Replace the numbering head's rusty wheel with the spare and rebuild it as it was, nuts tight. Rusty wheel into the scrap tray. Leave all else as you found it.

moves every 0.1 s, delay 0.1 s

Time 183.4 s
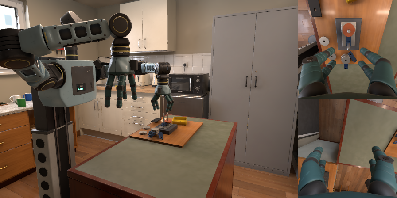C509 R477523403500600500528500596112t519434631i519566631m481566631r481434631e402484394 L520557518500600499587500450059t519537631i519463631m481463632r481537631e486502585

L518508529501499500500e496501512
L509508515e499504504
L503506507
hold
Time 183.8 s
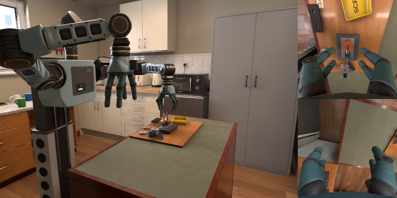C509 R477523403500600500528500596112t519434631i519566631m481566631r481434631e402484394 L526559527499600500587501451059t519537631i519463631m481463632r481537631e484503591

hold
hold
L499507501t500495500i500505500m500505500r500495500
L500515500
L499524500t500495500i500505500
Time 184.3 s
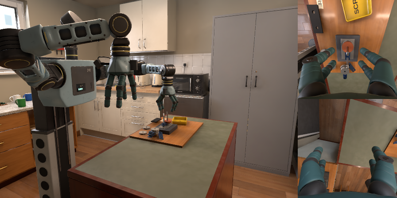C509 R477523403500600500528500596112t519434631i519566631m481566631r481434631e402484394 L526561528500600500587500451053t519534631i519465631m481465632r481535631e484503591

L499530501t500495500i500505500m500505500r500495500
L499533501t500495500i500505500m500505500r500495500
L499533501t500495500i500505500m500505500r500495500
L499527501t500495500i500505500m500506500r500495500
